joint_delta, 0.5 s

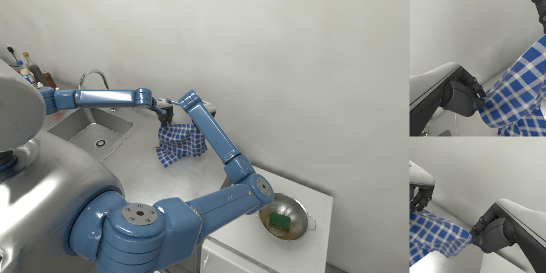R joints 54 25 -58 104 27 -91 58, 773 -43 326, 1 0 -100, 100 0 1, 0, tips 19 54 176, 34 68 177, 8 72 177, -15 61 80, -31 59 72. L joints 61 43 -77 102 35 -69 64, 786 179 235, 0 0 -100, -100 0 0, 0, tips 22 -55 176, 34 -74 178, 8 -74 178, -14 -60 81, -31 -59 73. Torso joints 636. Camera -10 -437 1149, 63 29 -72, 45 -89 3

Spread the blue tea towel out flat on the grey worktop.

R500499500499500501500500t506533487i495486494m499486492r500500500l501500500 L500501501501498500501531t500515501i499482500m501481501r500503513l501503509
